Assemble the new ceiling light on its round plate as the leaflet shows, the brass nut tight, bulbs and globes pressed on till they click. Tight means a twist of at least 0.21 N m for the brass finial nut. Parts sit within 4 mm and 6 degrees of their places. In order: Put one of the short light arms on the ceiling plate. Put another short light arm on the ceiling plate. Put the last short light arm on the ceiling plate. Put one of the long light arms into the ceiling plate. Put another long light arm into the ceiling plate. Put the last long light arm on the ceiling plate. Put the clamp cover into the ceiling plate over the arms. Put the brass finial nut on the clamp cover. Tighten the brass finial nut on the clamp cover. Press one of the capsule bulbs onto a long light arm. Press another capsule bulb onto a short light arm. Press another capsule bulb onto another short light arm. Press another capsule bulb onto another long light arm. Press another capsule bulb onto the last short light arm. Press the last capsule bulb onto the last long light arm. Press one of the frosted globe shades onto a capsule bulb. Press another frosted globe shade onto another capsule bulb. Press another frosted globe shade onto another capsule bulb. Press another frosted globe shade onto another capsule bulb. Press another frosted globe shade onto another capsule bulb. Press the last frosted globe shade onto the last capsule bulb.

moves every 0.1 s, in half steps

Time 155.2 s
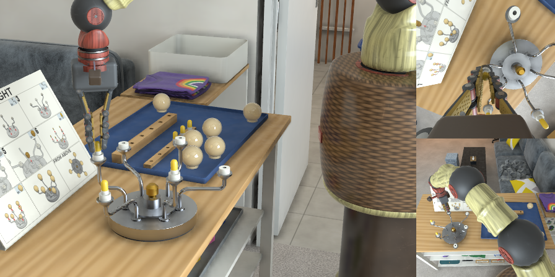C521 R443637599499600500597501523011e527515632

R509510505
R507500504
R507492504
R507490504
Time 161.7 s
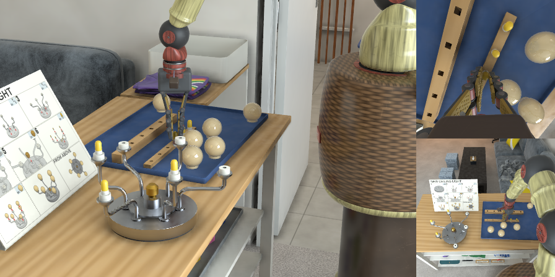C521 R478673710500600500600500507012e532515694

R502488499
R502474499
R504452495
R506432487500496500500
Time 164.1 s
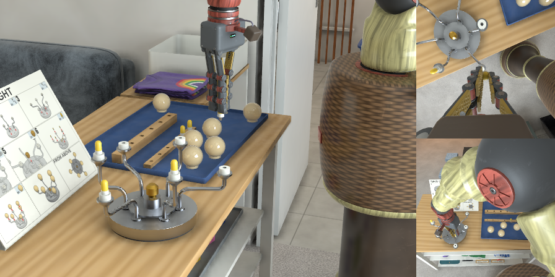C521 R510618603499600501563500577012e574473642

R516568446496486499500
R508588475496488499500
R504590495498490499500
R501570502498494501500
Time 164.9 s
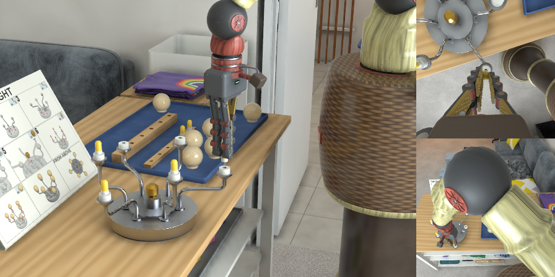C521 R512640598500600500556501583012e563485632

hold
R500498500
hold
R503502503
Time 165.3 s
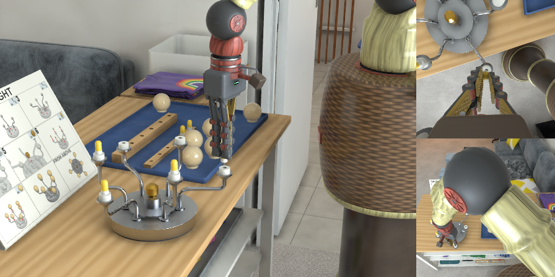C521 R511640598500600500556500583012e563486632

R503506505
R503508505
R501508502
R502510501
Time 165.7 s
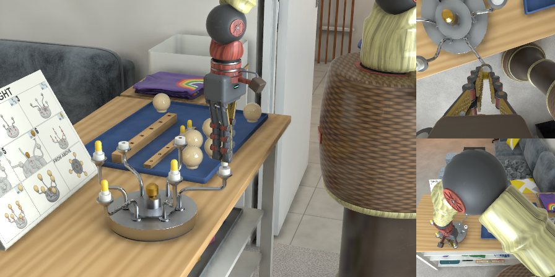C521 R511643598500600500556500583012e562487631

R502512501
R503516503
R503520503
R501526504
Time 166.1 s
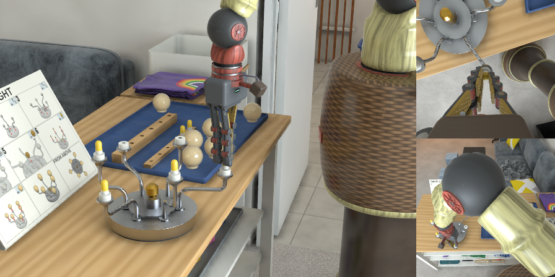C521 R512645598500600500556501583011e561488630

R501530504
R501530504
R501528504
R499516502
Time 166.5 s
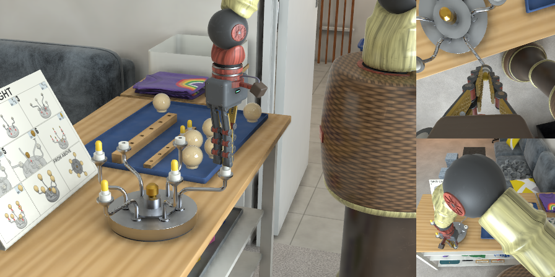C521 R512645598500600499556501583011e560489630

R499504502
R499496502
R499492502
R501490502
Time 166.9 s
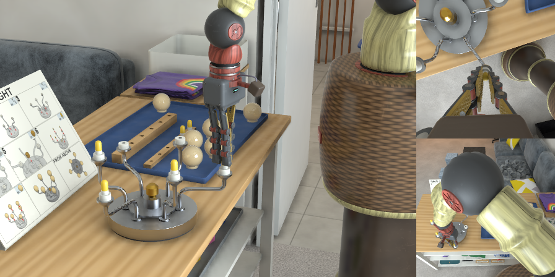C521 R511644598501600500556500583011e560488630

hold
hold
R503494503499500502519
hold
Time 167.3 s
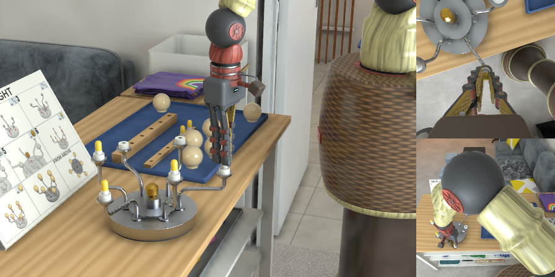C521 R511644598500600500556500583011e561488631

R502494501
R502490501
R502470501
R503448505
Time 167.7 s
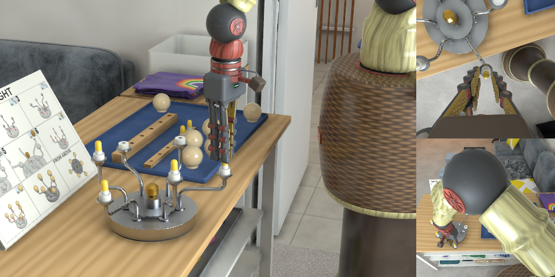C521 R511640598500600499556501583028e562486631

R500430521500506500500
R495430543500512500500
R486450573500518500500
R479476602501524498500
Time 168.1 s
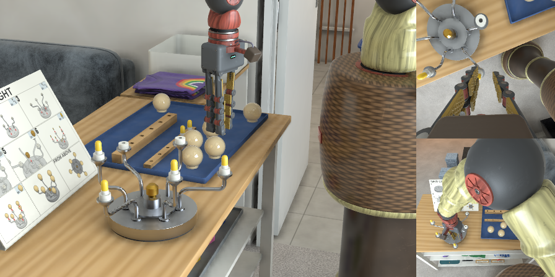C521 R509628610499600499565501576030e569478640

R476500614501528498500
R475514616502532501500
R478524614502534501500
R478526614502536501500
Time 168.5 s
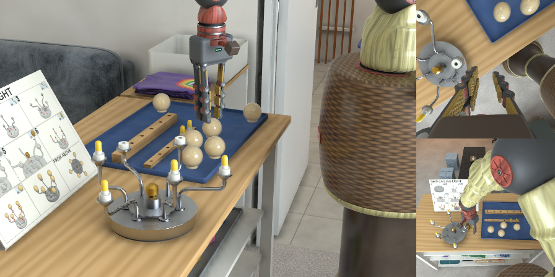C521 R503632634500600499581501559030e565478651

R479528615502538501500
R478528614502538501500
R478528614502540501500
R477528616502540501500
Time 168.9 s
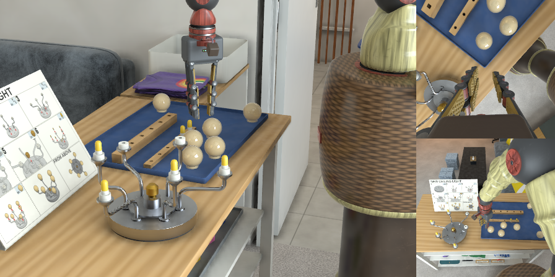C521 R497638659500600498595501533030e558482662

R477528616504540501500
R478528614504540501500
R476528614502538501500
R475528616502538501500
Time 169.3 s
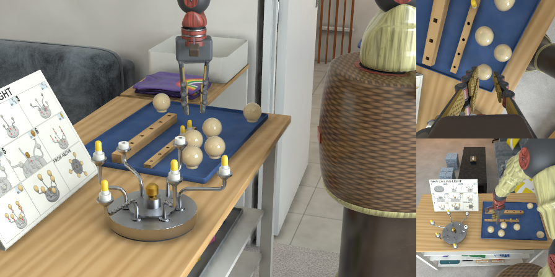C521 R492644684500600499600500504030e551488675

R477528616502536501500
R477528616502534501500
R478530614502532501500
R479532611502528501500
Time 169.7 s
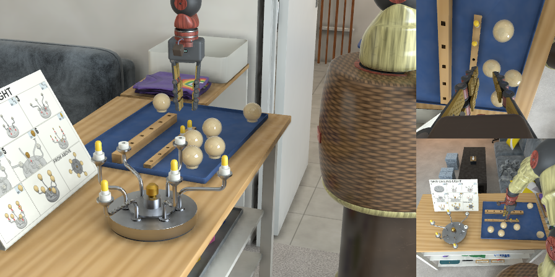C521 R486651709500600499598500479030e545495689

R480544599504524501500
R482556578504520501500
R491558543502512501500
R498548514
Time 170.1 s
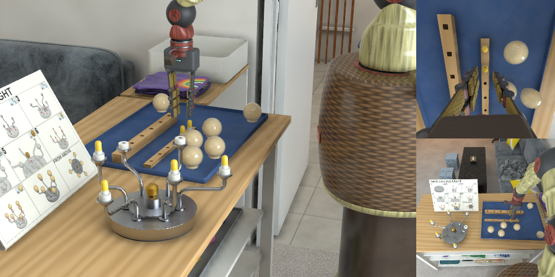C521 R483663723500600499595499467030e539506700

R502526499
R503506497
hold
hold
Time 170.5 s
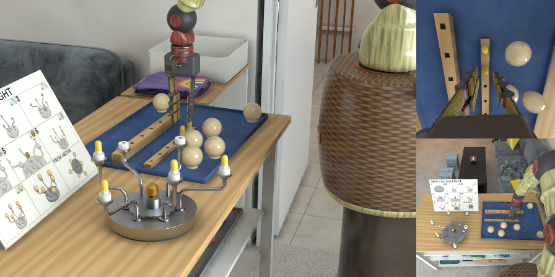C521 R483665723500600500595500468030e538509700

R501514498
R501530496500502500500
R501536496
R501526498
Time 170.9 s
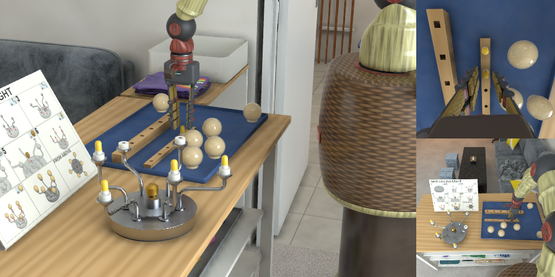C521 R483671723500600499594500467030e536513701

R505514497
hold
R502496499
hold
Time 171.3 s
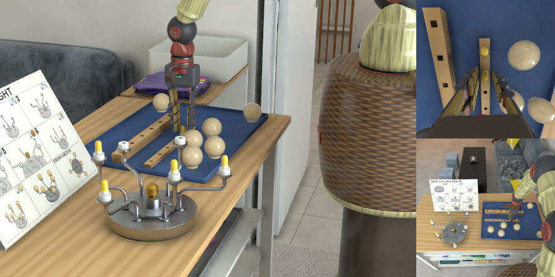C521 R483673723500600500594500467030e535514701

R501498498502500501470
hold
hold
R502498499
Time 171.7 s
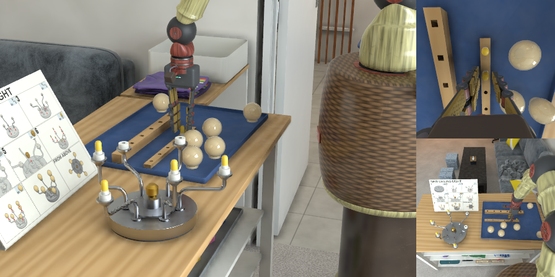C521 R483673723500600500594500467024e535515701

hold
hold
hold
hold
